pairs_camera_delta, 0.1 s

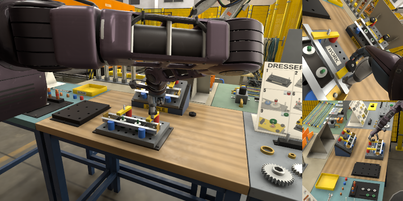R 5 45 706, -3 94 33, 3 -33 94, 54, tips 11 1 104, 21 67 105, 5 68 106, -8 34 50, -18 33 45. Base. Camera 366, 2 -94 -34

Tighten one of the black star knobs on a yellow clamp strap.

position x=-1 y=-1 z=+1 rotation rx=+0.0 ry=+0.0 rz=-0.1 grip=-4 thumb thumb_x=+0 thumb_y=+6 thumb_z=+0 index index_x=+0 index_y=+1 index_z=+0 middle middle_x=+0 middle_y=+0 middle_z=+0 ring ring_x=+0 ring_y=+0 ring_z=+3 little little_x=+0 little_y=+0 little_z=+4 | base forward=+0 left=+0 turn_left=+0.0
